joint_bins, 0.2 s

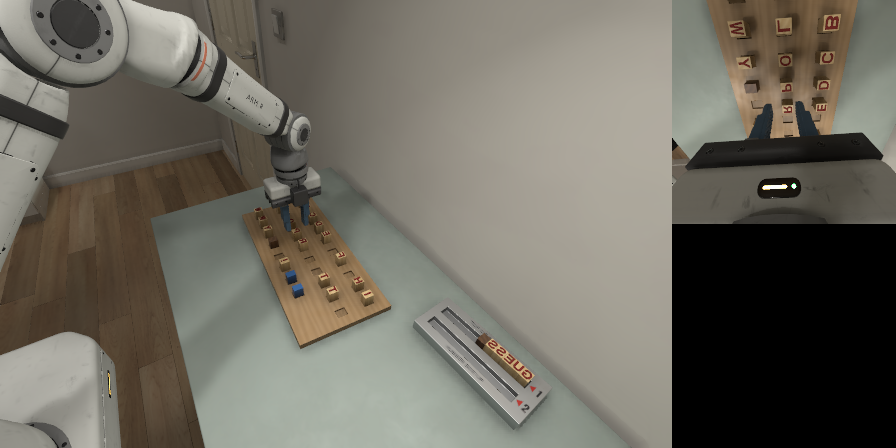R joints -29 40 92 -1 48 121, 577 278 924, 1 -1 -100, 100 -3 1, 32. Torso joints 511. Base. Camera 360 -267 1417, 39 65 -65, 87 -50 1

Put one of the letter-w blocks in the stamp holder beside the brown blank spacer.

113 131 122 131 131 145 75 128 128 128 128
